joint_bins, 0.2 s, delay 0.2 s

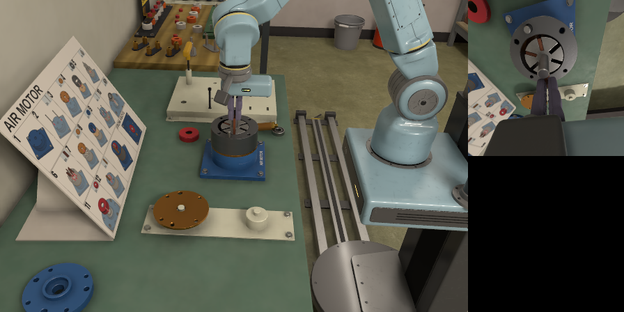R joints 2 23 26 109 -29 59 103, 493 140 123, 0 0 -100, -100 -2 0, 4. Torso joints 482. Base. Camera 447 932 574, 4 -81 -58, -100 -7 2

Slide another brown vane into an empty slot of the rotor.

127 131 126 131 128 121 132 0 128 128 128 128
